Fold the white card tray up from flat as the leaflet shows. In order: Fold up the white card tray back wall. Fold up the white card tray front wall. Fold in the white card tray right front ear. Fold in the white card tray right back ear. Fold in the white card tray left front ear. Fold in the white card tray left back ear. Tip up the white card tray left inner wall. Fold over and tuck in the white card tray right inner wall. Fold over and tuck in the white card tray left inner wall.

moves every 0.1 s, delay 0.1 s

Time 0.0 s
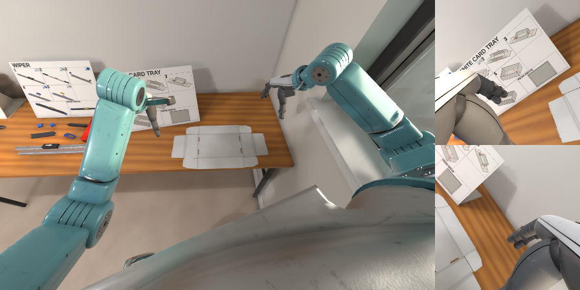C555 R549595363500600500463500593096t515488623i521606624m504606625e609574295 L446597345500600500537500407096t515512623i521394624m504394625e430588266

hold
R500497500 L500497500e504498499
R500489500e503486500 L500489500e510493498
R500481500e504476500 L500481500e514486498
R500476500e504472500 L501476499e515481498
R500476500e503472500 L500476499e514480497
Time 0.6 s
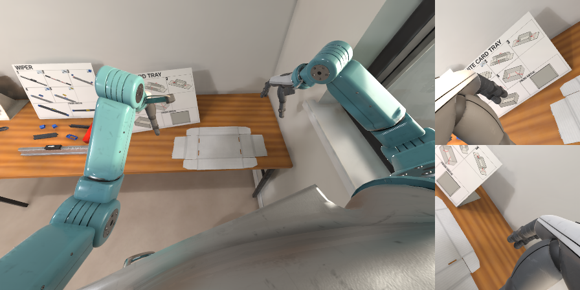C555 R549594364500600500463500593096t515488623i521606624m504606625e610572297 L446596346500600500537500407096t515512623i521394624m504394625e434589267

R500481500e503474499 L500481500e513481496
R500488500e503480498 L500489501e512487496
R500496500e502490499 Le510495497
hold
hold
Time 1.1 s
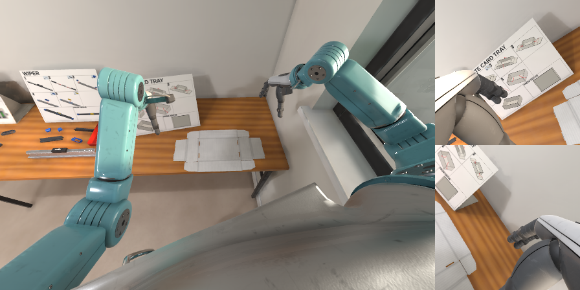C555 R548595365500600500463500593096t515488623i521606624m504606625e610570297 L445597347500600500537500407096t515512623i521394624m504394625e439590266

hold
hold
hold
L501498501501501500500
L504494505502504501500e494496503
L509488509503509502500e487491507
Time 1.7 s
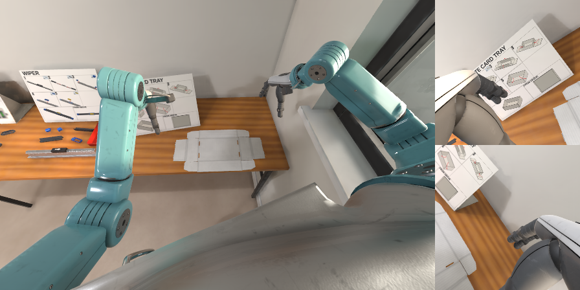C555 R549595365500600500463500593096t515488623i521606624m504606625e610570297 L446596348500600501535501406096t515512623i521394624m504394625e438589267

L514482513505513504500e480485511
L518479514506517505500e474480513
L519479513505519505500e469475514
L517482510502521505500e465469514
L513487505499521505500e462463512
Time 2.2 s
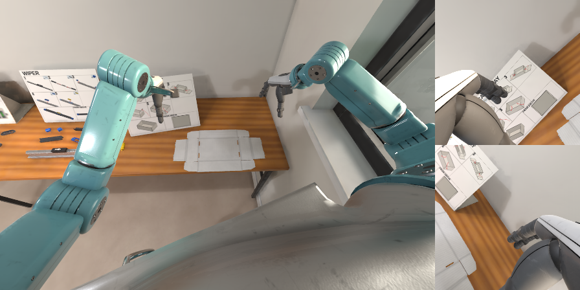C555 R548595365500600500463500593096t515488623i521606624m504606625e610570297 L454587354493599510509510401096t515512623i521394624m504394625e428581272

L505492501496519505500e459457509
L495497496494515504500e459454505
L484500492491511502500e460453500
L475501490489506500500e463452496
L468500488488501498500e466454492
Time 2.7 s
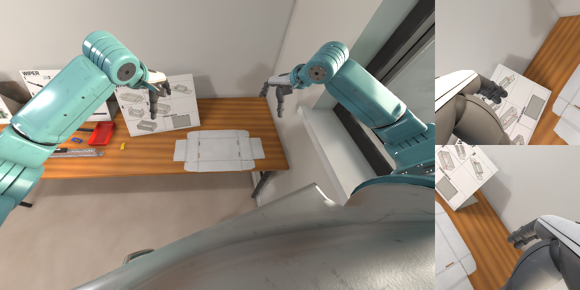C555 R549595365500600500463500593096t515488623i521606624m504606625e610570297 L450585352487599501480498402096t515512623i521394624m504394625e405555275

L465497488489498496500e470458488
L465495488491495495500e475463487
L469493489492494494500e480468487
L475494491494494495500e485476488
L482495494496495496500e490482491
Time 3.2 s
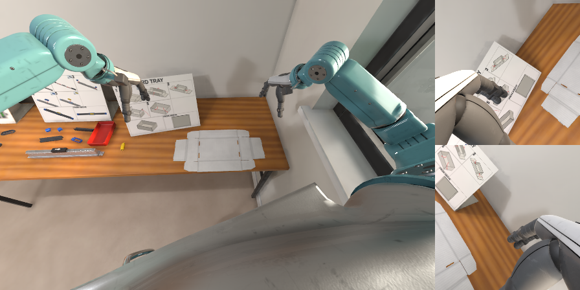C555 R549595365500600500463500593096t515488623i521606624m504606625e610570297 L434582345495599485487484402096t515512623i521394624m504394625e392537269

L490497497
L496499499499499499500
hold
L500500500
hold
hold
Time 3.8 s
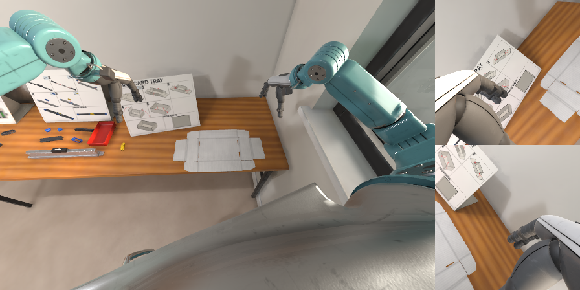C555 R548595365500600500463500593096t515488623i521606624m504606625e610570297 L432582344498598483489483402096t515512623i521394624m504394625e391535268

R499500500500499500500
R494502500499496500500
R486505499497491500500e489510507
R475506498496485500500e480516512
R462506497496477500500e471519517
R449502495498469501500e462518522
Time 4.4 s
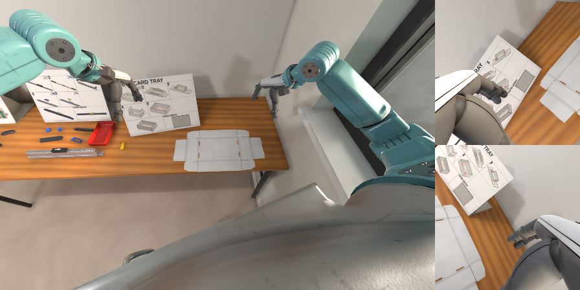C555 R541597364500600496448504585096t515488623i521606624m504606625e606573300 L432582344498598483489482402096t515512623i521394624m504394625e391534268

R437497492499462502500e454516527
R428490488502457502500e446510530
R423482485506452502500e440503531
R421475480509450503500e438495530
R425470476511450503500e439488527
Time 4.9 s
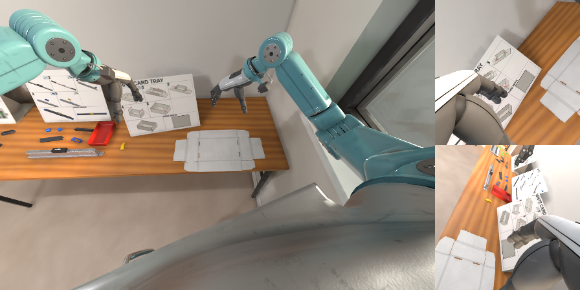C555 R506592358500600500404500527096t515488623i521606624m504606625e580580314 L432582344498598483489482402096t515512623i521394624m504394625e391534267

R432467474513453503500e443482522
R442468474513458503500e450480517
R454473476512465503500
R468480481509474502500
R481487488506484501500
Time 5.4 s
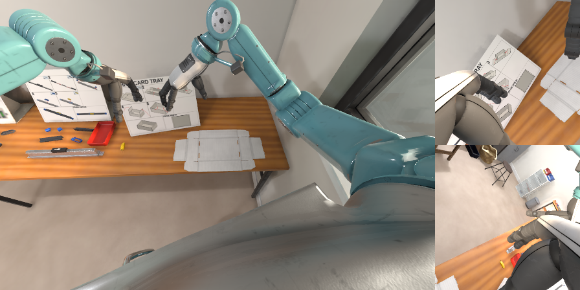C555 R473576345488597519414499450096t515488623i521606624m504606625e550569326 L432582344498598483489482402096t515512623i521394624m504394625e391534268

R492495494503493501500
hold
hold
R501500501
hold
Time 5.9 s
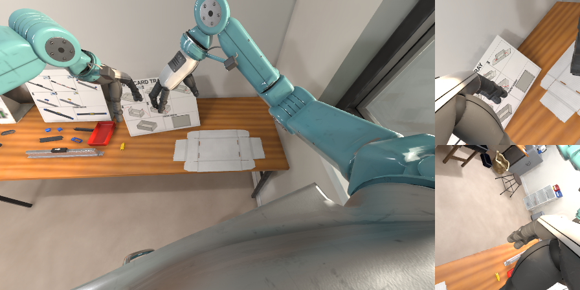C555 R471574344486597521417500444096t515488623i521606624m504606625e548568326 L432581344498598483489483402096t515512623i521394624m504394625e391534267

B500501498
B502504489
B505508476
B508513462
B511518449
B513522439
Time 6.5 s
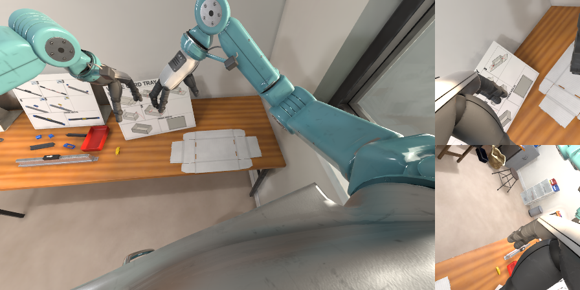C555 R471574344486597521417500445096t515488623i521606624m504606625e548568325 L432581344498598483489482402096t515512623i521394624m504394625e390534270

R499500500 B515524433
B516525429
B516525427
B515524428
B514522433
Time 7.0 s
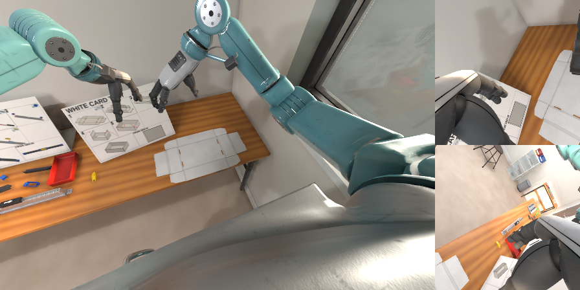C555 R471574344486597521417500445096t515488623i521606624m504606625e548568326 L432582344498598482489482402096t515512623i521394624m504394625e391534268

B513520441
B511517451
B508513463
B504508477
hold
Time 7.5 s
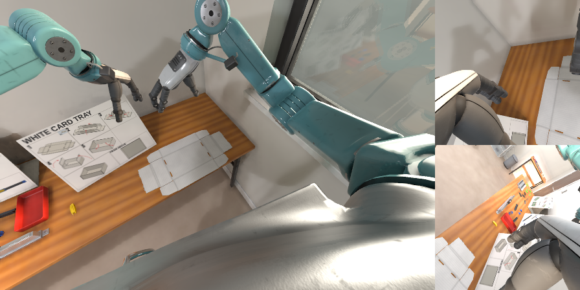C555 R471575344486597521417500445096t515488623i521606624m504606625e548568325 L432582344498598482489482402096t515512623i521394624m504394625e391534268

hold
hold
hold
hold
R500501500 L500501500
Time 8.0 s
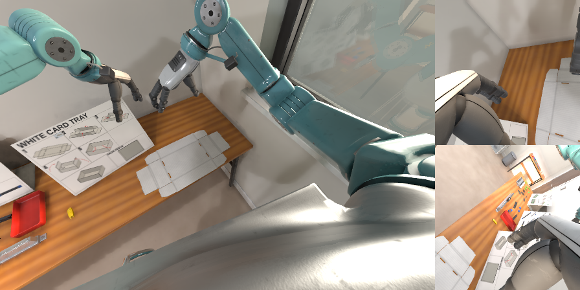C555 R471574344486597521417500445096t515488623i521606624m504606625e548568326 L432581344498598483489483402096t515512623i521394624m504394625e391534267

R500505500e501504501 L500505500e500512501
R500511500e501510502 L500511500e500523502
R500517501e501516503 L500517500e500530502
R500521501e501520503 L500521501e500532503
R500525500e502524502 L500526500e500535503
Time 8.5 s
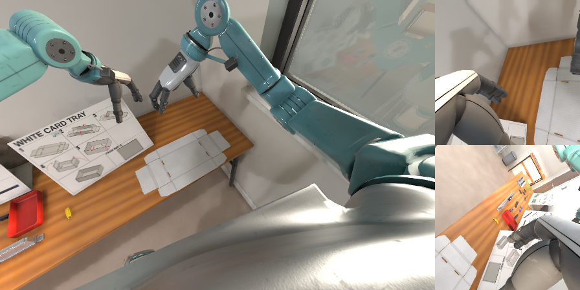C555 R471575343486597521417500445096t515488623i521606624m504606625e549569326 L432582344498598483489483402096t515512623i521394624m504394625e391541267

R500526500e502524502 L501527500e500535503
R500524500e501523503 L500523500e499531503
R500523500e501523503 L500523500e499530503
R500523500e501523503 L500523500e499529503
R500521500e500522504 L500522500e499527503
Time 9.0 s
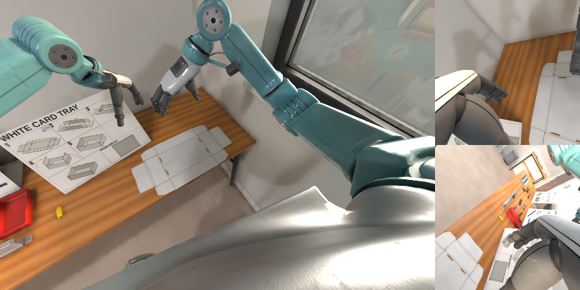C555 R472577341486597521417500445096t515488623i521606624m504606625e550571325 L433584342498598483489482402096t515512623i521394624m504394625e391546266

R500521500e500522504 L500521501e499527503
R500520500e500521504 L500520500e499527503
R500521500e500521504 L500521500499500500500e499527503
R500521500499500500500e500522504 L500521500e499526503
R500520500e500521505 L500520500e498526503
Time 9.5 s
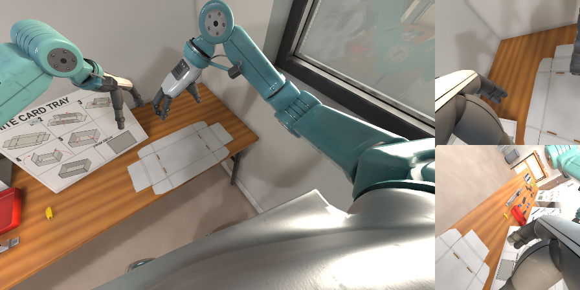C555 R473577339486597521417500445096t515488623i521606624m504606625e552570324 L434584339498598482489482402096t515512623i521394624m504394625e392548265

R500520501e500521505 L500520500e498527503
R500521500e500522505 L500521500e498527503
R500521500e500523505 L500521500e498527503
R500521500e500523505 L500521500e498528504
R500521500e500523505 L500522500e498529504
